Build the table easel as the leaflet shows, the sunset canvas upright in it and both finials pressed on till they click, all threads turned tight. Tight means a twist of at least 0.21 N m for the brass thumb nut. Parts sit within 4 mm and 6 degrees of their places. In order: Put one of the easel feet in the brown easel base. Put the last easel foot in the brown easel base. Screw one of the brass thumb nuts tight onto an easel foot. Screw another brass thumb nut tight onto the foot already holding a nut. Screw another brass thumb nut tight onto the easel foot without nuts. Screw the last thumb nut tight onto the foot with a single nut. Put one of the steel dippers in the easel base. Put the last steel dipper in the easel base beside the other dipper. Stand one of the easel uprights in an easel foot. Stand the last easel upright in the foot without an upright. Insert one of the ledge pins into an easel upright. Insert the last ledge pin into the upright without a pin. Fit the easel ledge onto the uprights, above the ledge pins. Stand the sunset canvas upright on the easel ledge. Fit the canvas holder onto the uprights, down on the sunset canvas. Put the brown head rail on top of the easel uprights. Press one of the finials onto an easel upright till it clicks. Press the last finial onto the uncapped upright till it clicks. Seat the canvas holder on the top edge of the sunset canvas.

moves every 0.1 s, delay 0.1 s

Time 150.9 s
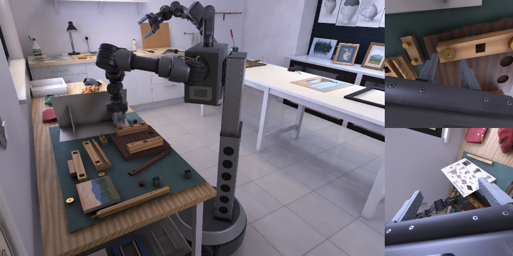C526 R412538698427550454516578561110e518527750 L392654584500600500599500512042e405551534

L500491500
hold
hold
hold
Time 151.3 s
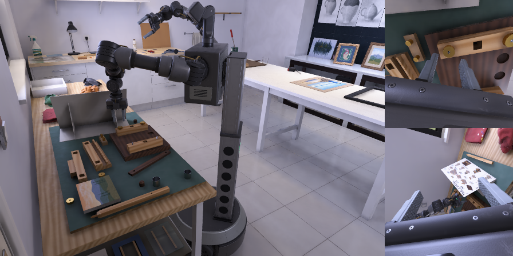C526 R411538698427550454516578561110e518527750 L392652584500600500599500512042e405549534

L500501496500495500512
L500502490500488500500
L500503481500477500500
L500504474500468500500e502503475
L500505469500461500500
